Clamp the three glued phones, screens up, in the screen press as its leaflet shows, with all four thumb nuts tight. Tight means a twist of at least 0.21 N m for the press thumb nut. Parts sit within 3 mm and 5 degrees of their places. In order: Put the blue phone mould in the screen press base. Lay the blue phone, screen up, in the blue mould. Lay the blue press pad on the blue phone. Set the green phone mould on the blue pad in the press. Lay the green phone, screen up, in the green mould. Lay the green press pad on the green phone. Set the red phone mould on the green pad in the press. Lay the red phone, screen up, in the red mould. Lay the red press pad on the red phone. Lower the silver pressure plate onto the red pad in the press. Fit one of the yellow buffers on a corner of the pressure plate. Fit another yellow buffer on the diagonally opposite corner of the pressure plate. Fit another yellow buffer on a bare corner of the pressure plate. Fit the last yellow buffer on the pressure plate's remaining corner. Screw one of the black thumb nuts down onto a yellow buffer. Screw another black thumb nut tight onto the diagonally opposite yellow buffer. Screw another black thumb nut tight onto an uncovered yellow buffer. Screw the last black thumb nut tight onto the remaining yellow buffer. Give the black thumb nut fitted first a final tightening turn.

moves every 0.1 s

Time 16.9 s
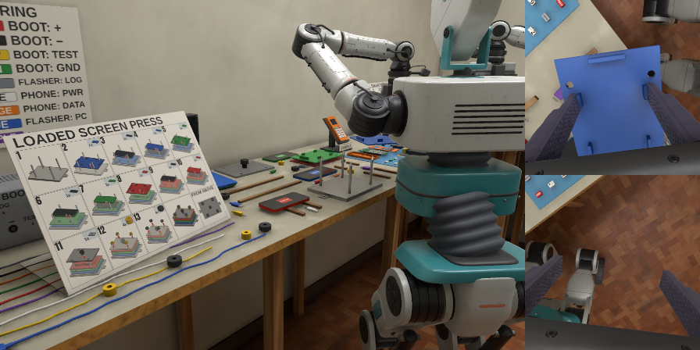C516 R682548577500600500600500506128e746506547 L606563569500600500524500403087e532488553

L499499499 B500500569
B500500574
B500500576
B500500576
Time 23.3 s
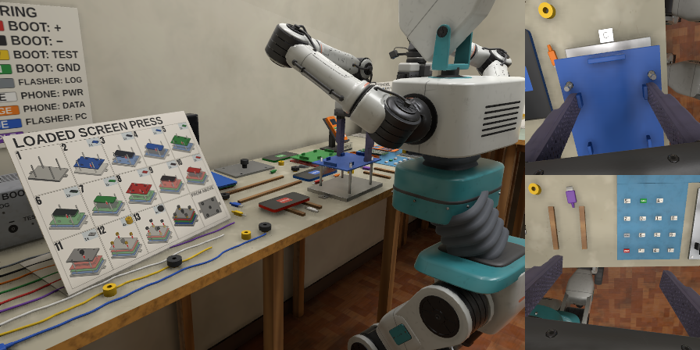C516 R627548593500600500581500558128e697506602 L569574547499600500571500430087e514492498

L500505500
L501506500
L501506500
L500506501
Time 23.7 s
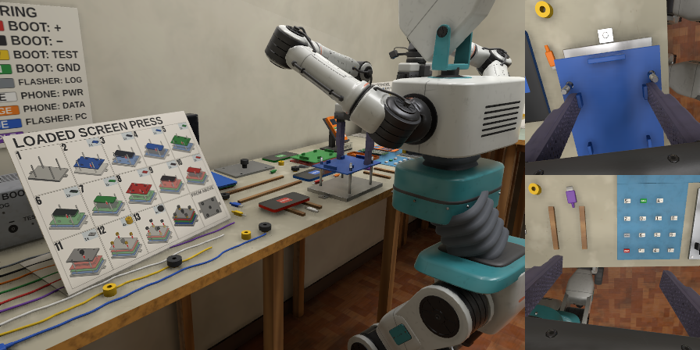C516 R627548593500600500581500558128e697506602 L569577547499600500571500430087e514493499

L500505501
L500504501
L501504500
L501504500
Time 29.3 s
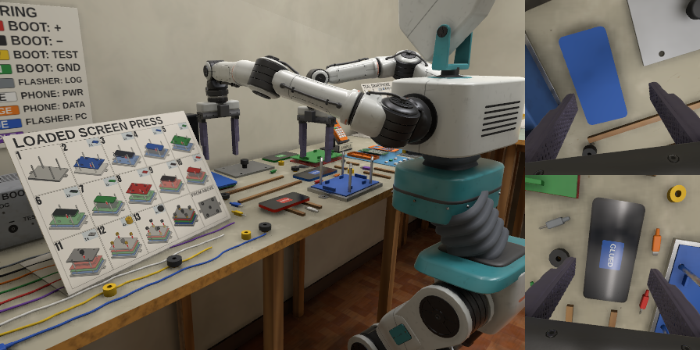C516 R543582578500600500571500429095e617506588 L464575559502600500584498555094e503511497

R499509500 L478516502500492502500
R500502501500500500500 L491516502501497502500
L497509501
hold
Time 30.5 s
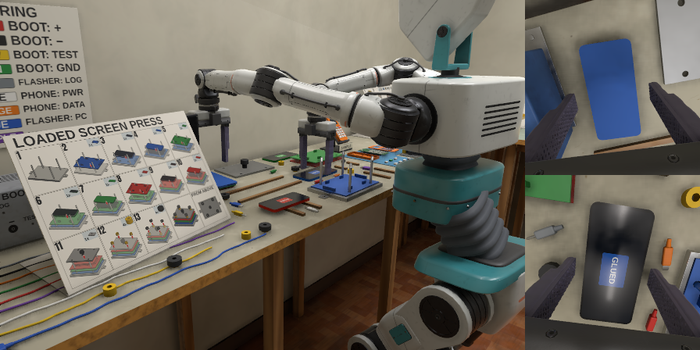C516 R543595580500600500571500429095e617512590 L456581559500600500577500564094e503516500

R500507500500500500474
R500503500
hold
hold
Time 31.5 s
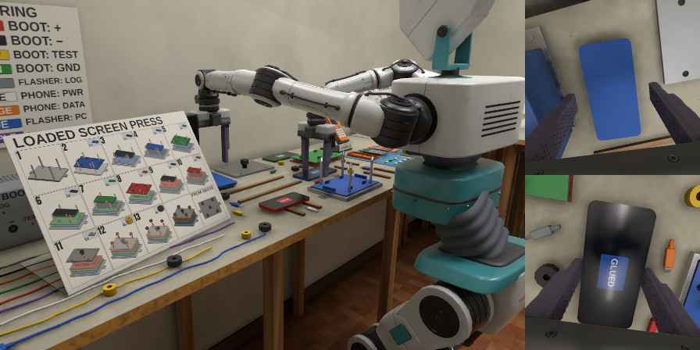C516 R543595580500600500571500430077e616512590 L456583559500600500577500563094e503516499

R500462496500491500500e504480495 L502523492500499500500
R502452494499484500500e506478495 L502523495
R506448491500476500500 L502519498
R509451486500468500500 L502512499
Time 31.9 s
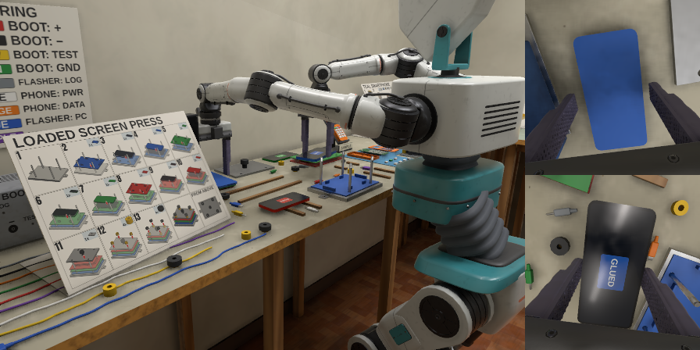C516 R545576577499600500586501449077e619503588 L457592557500600500577500564094e500519495

R511465482500460499500 L501506500
R512480480500454499500e505494501 L501503500500500500476
R511491479500452499500e505497502
R511494479500452500500e503500503 L500500500
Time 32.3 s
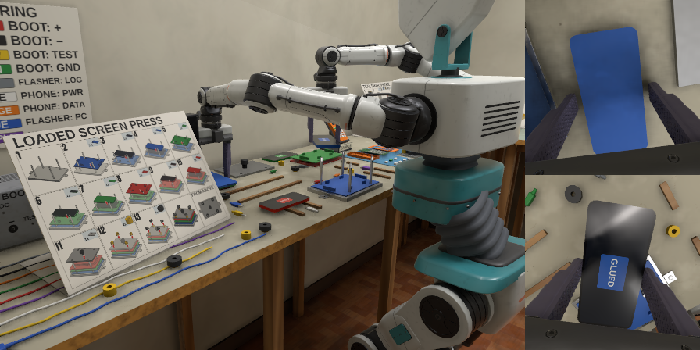C516 R549565568500600500599500513077e622499588 L458594557500600500577500564082e500519494

R510496479500453500500e502503503
R509498479500453499500e500504502
R510498479500452499500e499504502
R511497478500452499500e499504502
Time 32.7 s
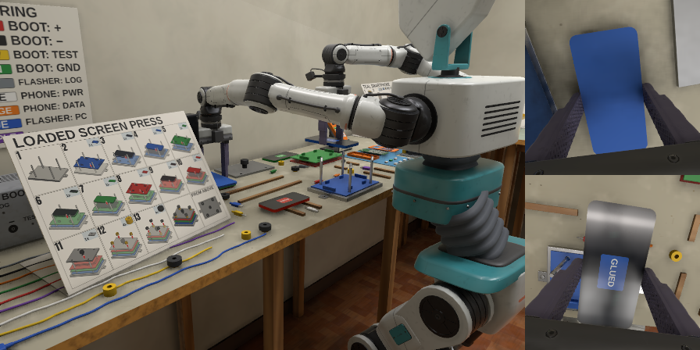C516 R553564560500600501571500570077e622501590 L458594557500600500577500564077e500519495

R511497479500452500500e499505502
R510497479500452500500e498505501
R510497479500452499500e497505500
R510498479500452499500e495506499
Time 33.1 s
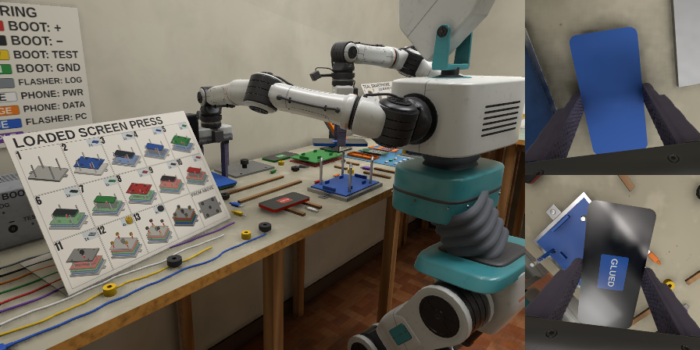C516 R558563550500600500496499600077e621503590 L458594557500600500577500564077e500519495

R509499480500452500500e495507499
R508505482500455500500e494510500
R505526486500466499500e493518503
R502545491500478499500e493525505
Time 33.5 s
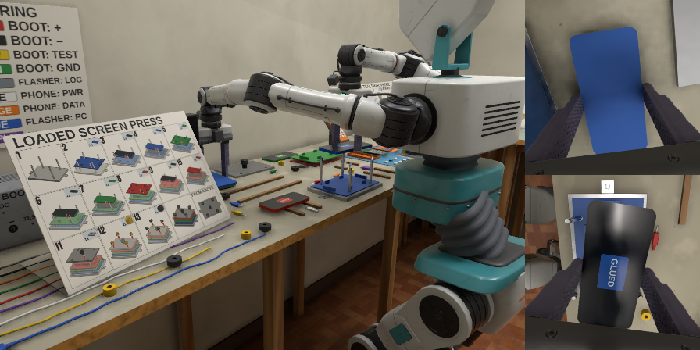C516 R562565543499600501440499580077e619508590 L458594557500600500577500564077e500519495

R500548496499489500500e495525505
R499540499e498520505
R500527500
R501517499
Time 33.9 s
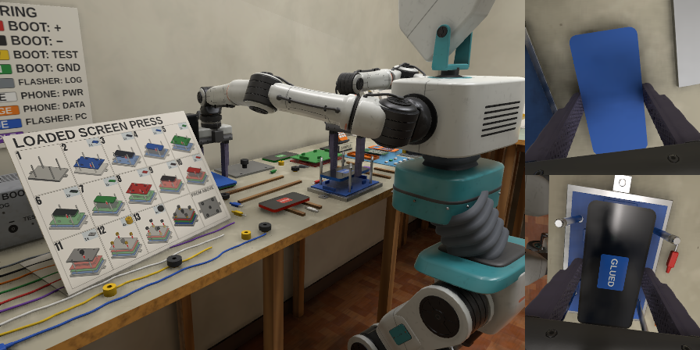C516 R562585541500600500429500571077e617517592 L458594557500600500577500564077e500519494

R501510499
R501505500
R501502500
hold
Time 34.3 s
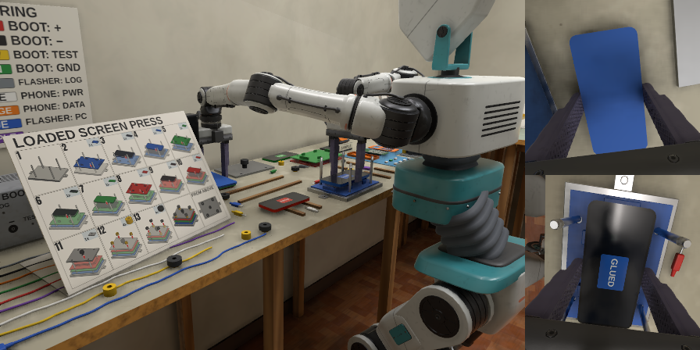C516 R562589541500600500430500571077e617519593 L458594557500600500577500564077e500519495

hold
hold
R500500500500499500500
R500501499
R500503500
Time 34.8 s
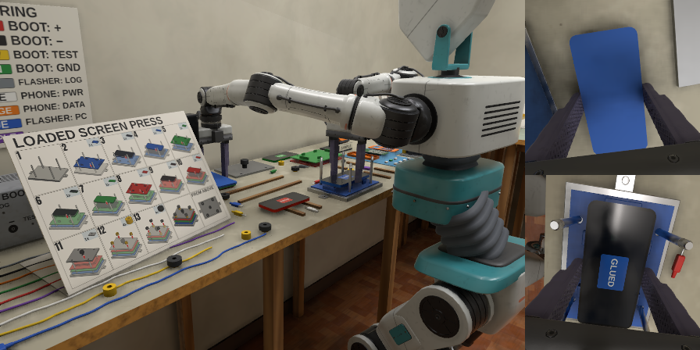C516 R562589541500600500429500570077e617519593 L458594557500600500577500564077e500519495

R501504500
R501505500
R500505500
R500504500
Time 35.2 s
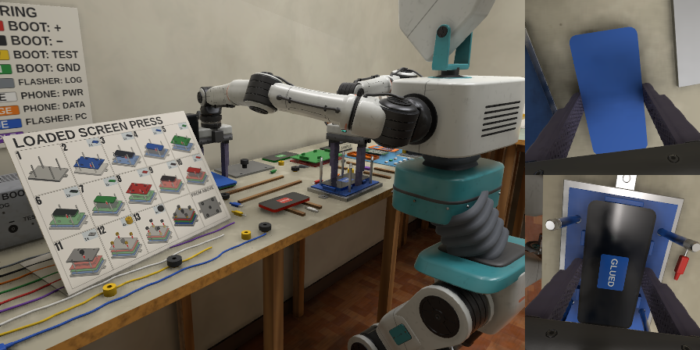C516 R562592541500600500429500570077e617520593 L458594557500600500577500564077e500519494

R500503500
R500502500
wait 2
R500500500500500500514
R500500500500500500512
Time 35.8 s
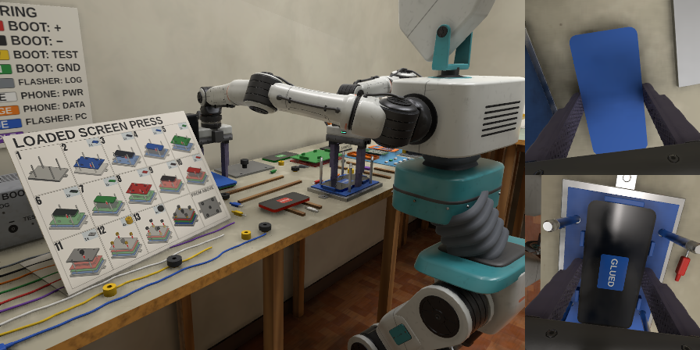C516 R562592541500600500429500570077e617521593 L458594557500600500577500564077e500519495

hold
hold
R500500500
hold
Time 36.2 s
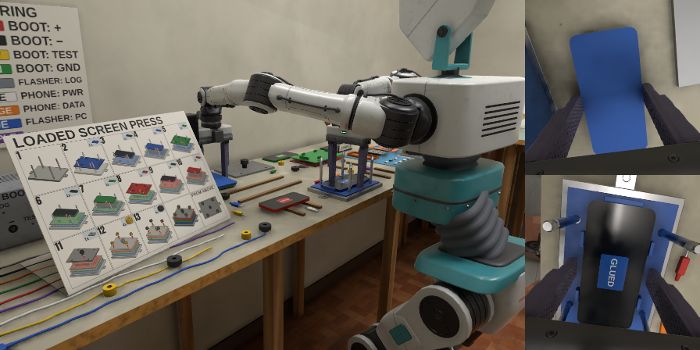C516 R562592541500600500429500571091e617521593 L458594557500600500577500564077e500519495

R500494500 L502494500500501500500
R501482500 L505484499500502500500
R501467499 L516477498500506500500
R501452498e503474495 L534476495500513500500
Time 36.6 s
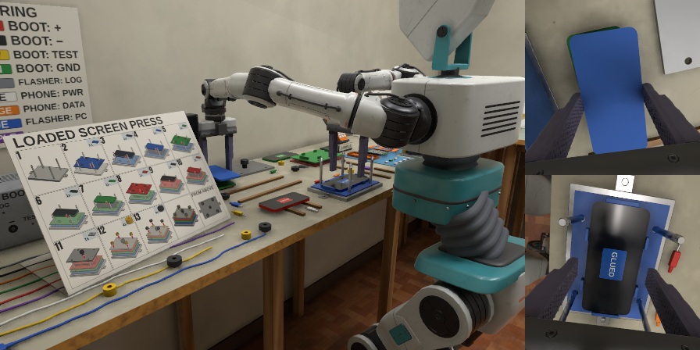C516 R562585541500600500429500571089e617517593 L461588556500600500580500560077e499516492

R509448504 L549477493500519499500
R524455516 L557478492500524499500e499479474
R540470528 L561480492499526499500e502481478
R552485536 L565481491499526499500e503483482
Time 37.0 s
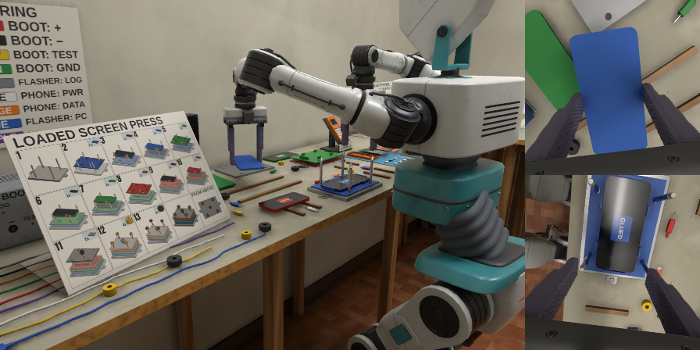C516 R572565547499600500429499570089e628508597 L484579553499600500595501530077e499506479

R559496540 L566479490499526499500
R563500541 L566478488499526499500
R561501538e569510520 L566479488499526498500
R555502534 L567481489499527498500
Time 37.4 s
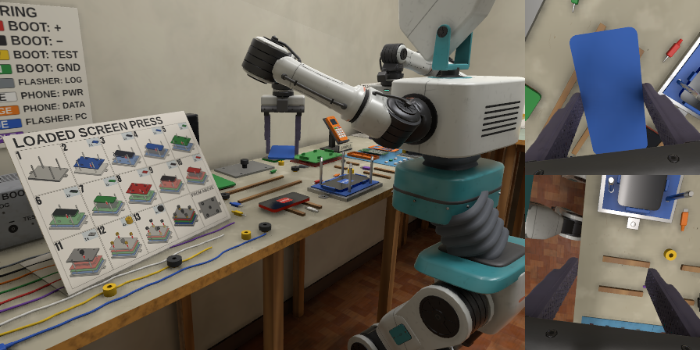C516 R601564566499600500429499570089e657512610 L517569548499600500599501486077e501500474

R544501527 L567484489499527499500
R531501519 L566488491500527499500
R518501511 L566492492499527498500e512485518
R508501505 L568493492499527498500e516483524
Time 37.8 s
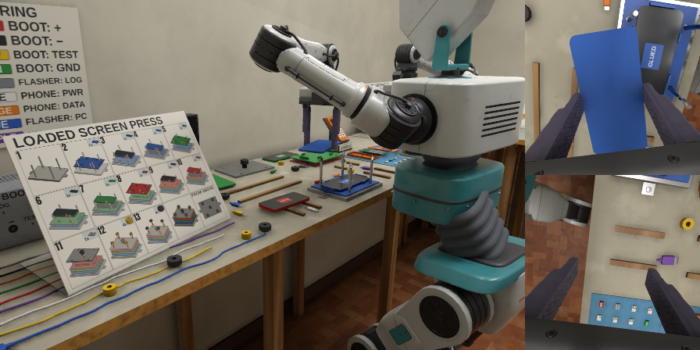C516 R612564573499600500429500571089e675516611 L546564544499600500585500448077e505494479

R502501501 L561505493500524499500
L545528494500518499500
L527544496499511498500
L511548499
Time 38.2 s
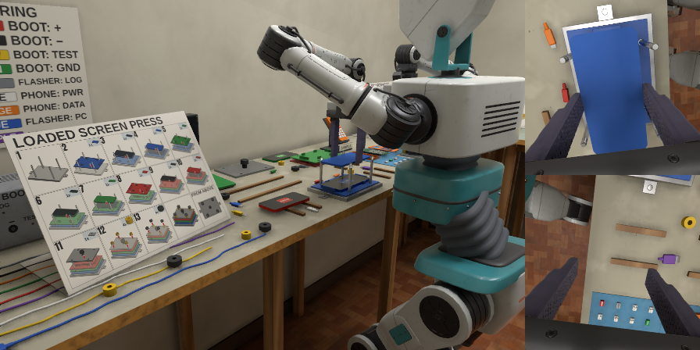C516 R613564573500600500429500570089e675516611 L562574542499600500571500430077e509493491

L502541499e497513512
R500500500 L500528499
L500515499
L500508499
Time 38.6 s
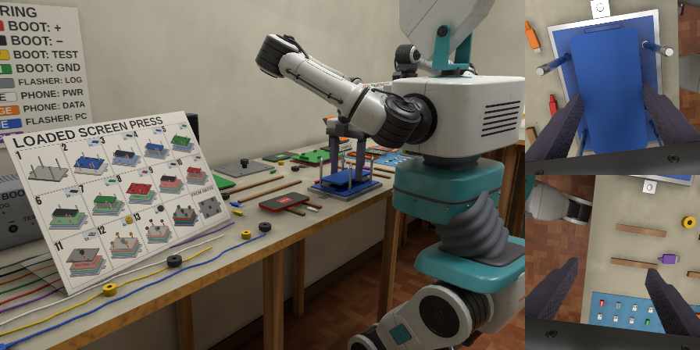C516 R613564573500600500429500570089e675516611 L562588541500600499571499429077e508498495

L500504500
L500502500
hold
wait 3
L500501500
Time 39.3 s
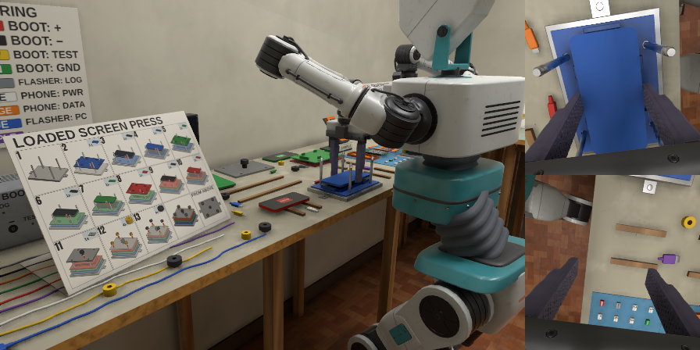C516 R613564573500600500429500570089e675516611 L562589541500600499571499429077e508498495

L501502499
L501503499
L500503500
L500503501
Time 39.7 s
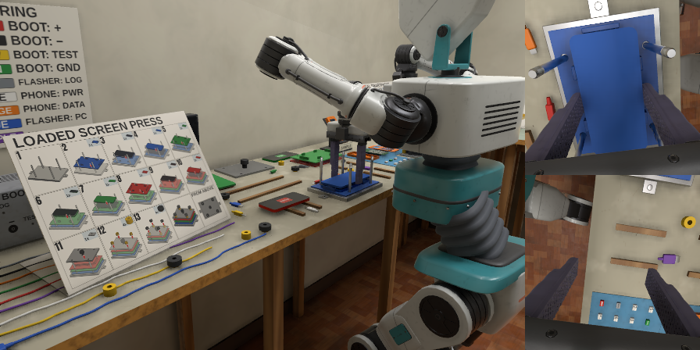C516 R613564573500600500429500570089e675516611 L563590541500600499571499429077e508499495

hold
L500500500
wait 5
L500500500500500500514
L500500500500500500512
hold
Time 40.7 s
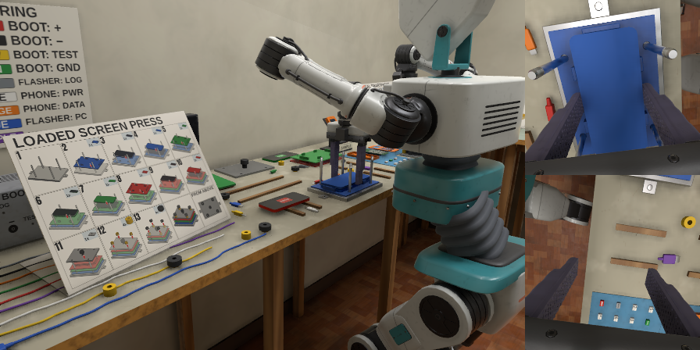C516 R613564573500600500429500570089e675516611 L563591541500600500571499429077e508499496

hold
hold
hold
hold
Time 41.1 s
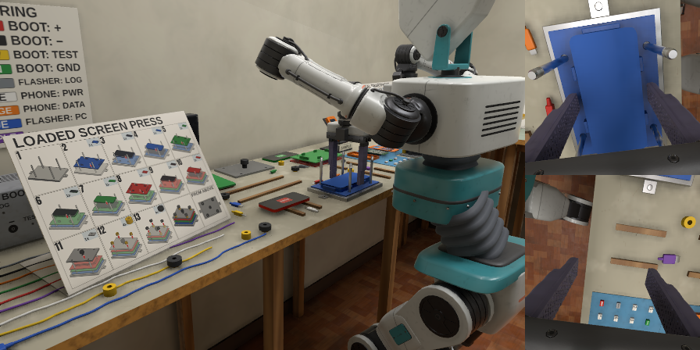C516 R613564573500600500429500570089e675516611 L563591541500600500571499429089e508499496

L500493500
L500482499
L500469499
L499457500
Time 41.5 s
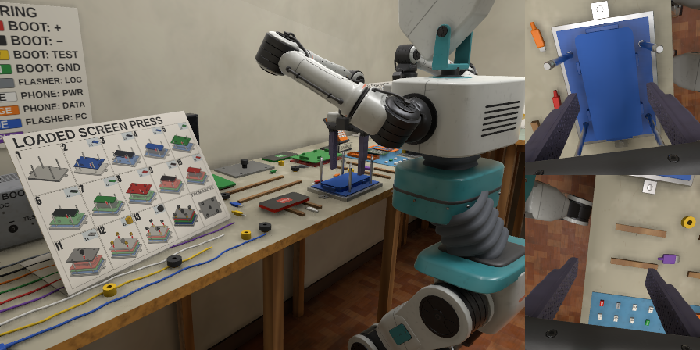C516 R613564573500600500429500570089e675516611 L563580541500600500571500429089e508496493

L489454494
L475459485
L460475477e485504451
L449493471
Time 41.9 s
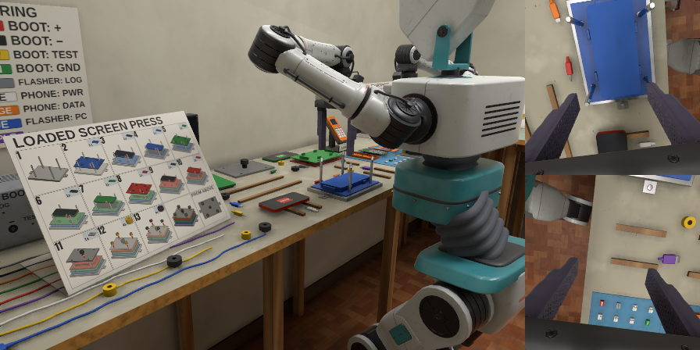C516 R613565573500600500429500570089e675516611 L550566534501600500571500429089e504494477

L447503470
L451506473
L463505479
L475503485
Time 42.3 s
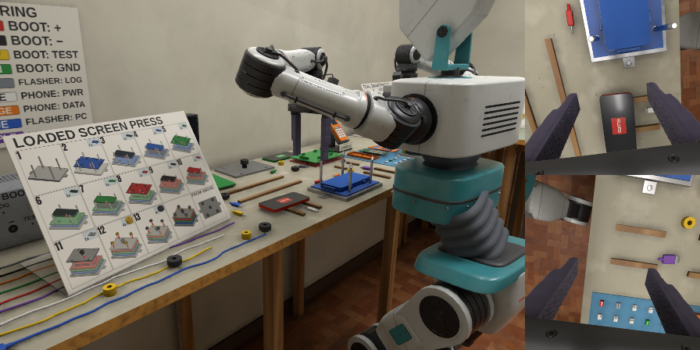C516 R613564573500600500429500570089e675516611 L531567523501600500571499429089e498506456

L486502492
hold
hold
hold
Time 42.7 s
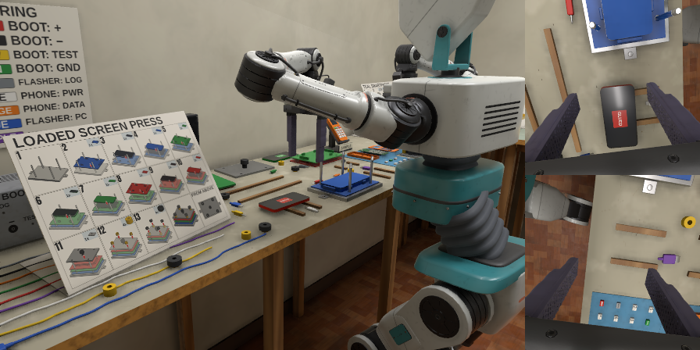C516 R613564574500600500429500570089e675516611 L529568522501600500571499429089e498508453

B500500504
B500500514
B500500527
L499500499 B500500539
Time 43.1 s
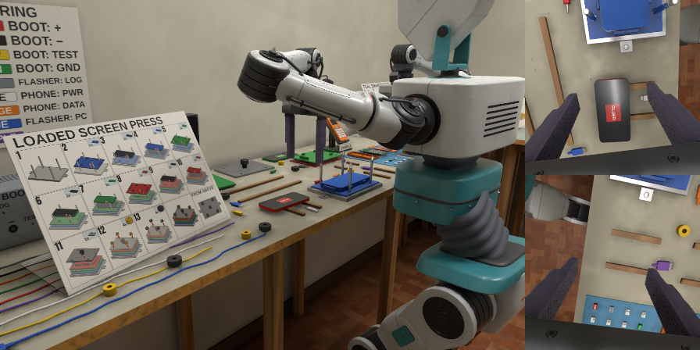C516 R608564573500600500425500566089e670516613 L527568516500600499575499433089e500507448

B500500549
R499500500 B500500558
L500500499 B500500566
L500500499500499500500e502496498 B500500571
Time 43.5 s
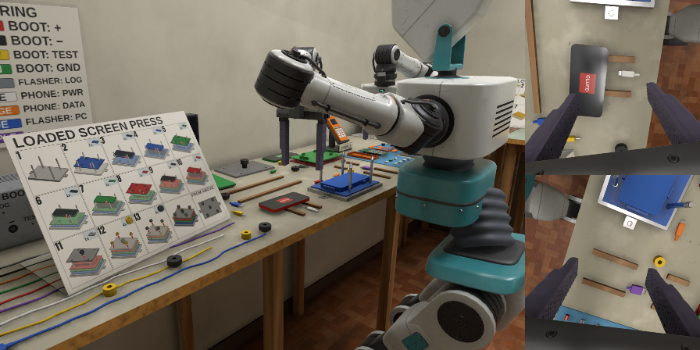C516 R593565568500600500414500551089e648516619 L524568497501600500586499449089e509508426

R500500499 Le501497499 B500500574
B500500575
B500500574
B500500571
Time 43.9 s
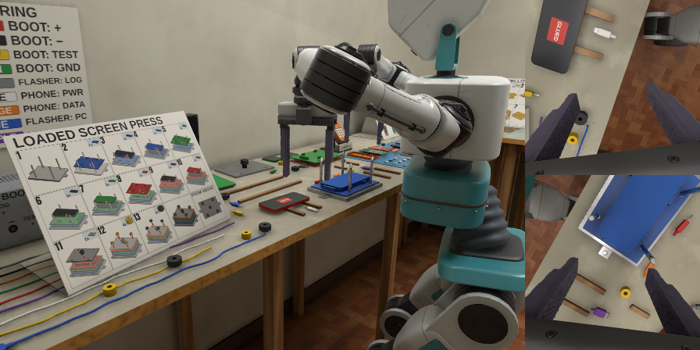C516 R578565559500600500406500533089e618516620 L525568476501600500595499467089e527507401

L500500500 B500500565
B500500558
B500500549
B500500538
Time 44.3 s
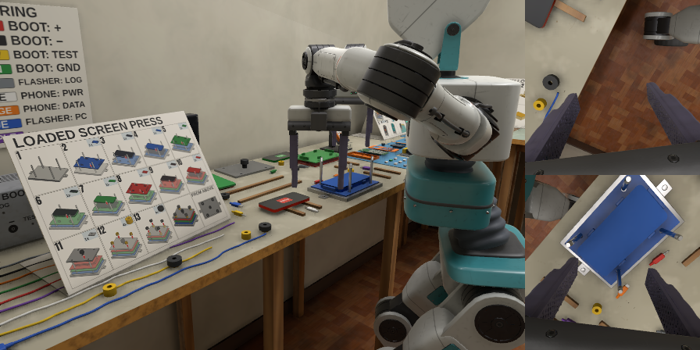C516 R565565548500600500401500514089e594516616 L530568456501600500599499487089e545507385

L500500501 B500500526
R500500501 B500500514
L500500501500501500500
R501500501
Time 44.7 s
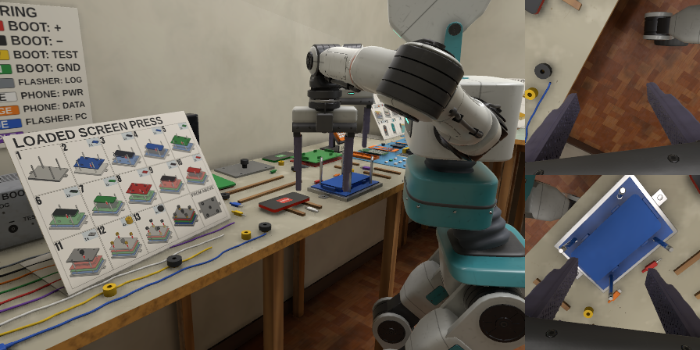C516 R563564546500600500401500510089e588516615 L531568453500600500599500489089e550507381

hold
R500500500
hold
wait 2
R500501511500502500510
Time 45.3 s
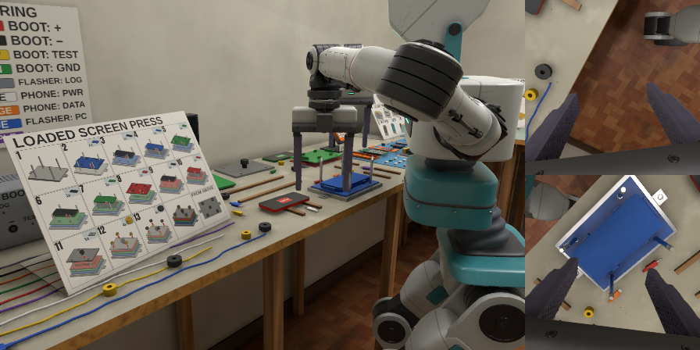C516 R563565547500600500401500511089e588516615 L531568453501600500599499489089e550507381

R499502525500505500500
R497504541500509500500
R496506552500511500500
R497507560500513500500
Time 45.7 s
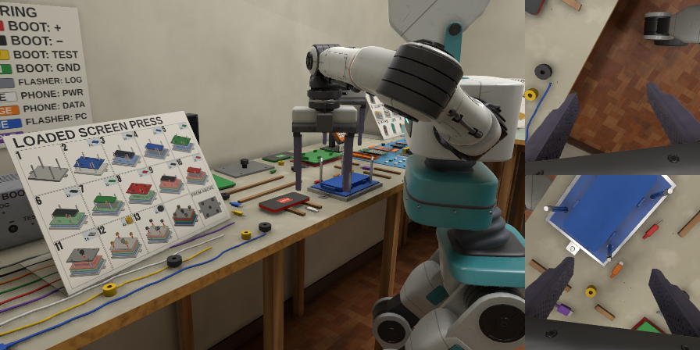C516 R562567566500600499403500524099e602521623 L531568453501600500599499489089e550507381

R497508565501515500500
R495509569501515500500
R494509572501514500500
R494509573501515500500e533506504
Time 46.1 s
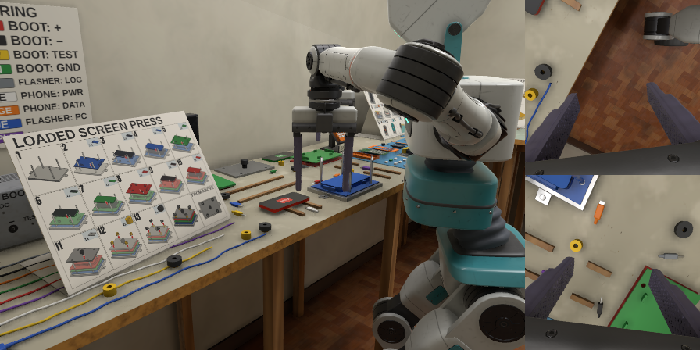C516 R560570593500600499410501543099e621528629 L531568453501600500599500489089e550507381

R496509573501515500500e527503502
R497508571501515501500
R497509568502514501500
R496512560502513500500
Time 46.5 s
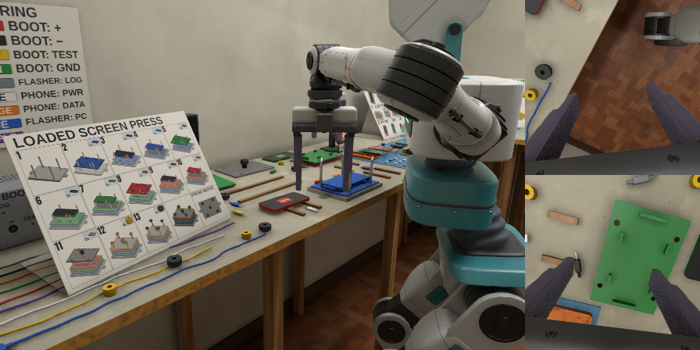C516 R559575627500600499423501564099e630530629 L531568453500600500599500489089e550507381

R496516550501511500500
R497519532501507501500
R498520515502504501500
R498512504
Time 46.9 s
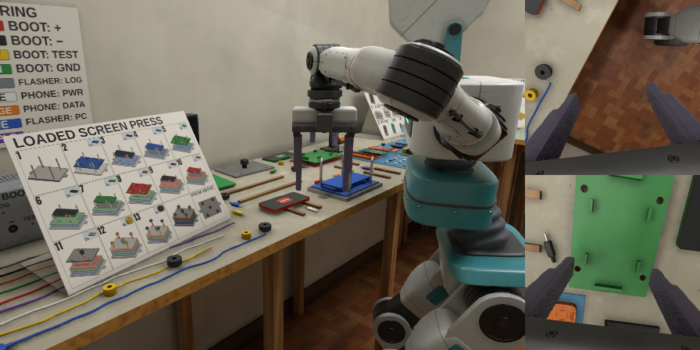C516 R558583639500600499430501571099e631531629 L531568453500600500599500489089e550507381

R499504500
hold
R500500500
R499501500
